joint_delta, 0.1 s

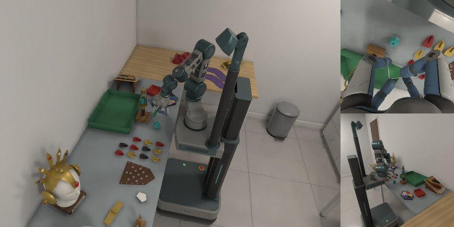R joints 75 -127 -14 144 16 38 -27, 326 -9 942, 29 0 -96, 38 92 11, 44, tips 0 -32 157, 21 0 125, 0 32 158, -21 0 125. Torso joints 574. Base. Camera 102 1210 2034, 8 -75 -66, -98 -17 8

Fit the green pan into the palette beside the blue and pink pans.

R630498503512500492259485t500508497i500500500m500486494r500500500 B500500500
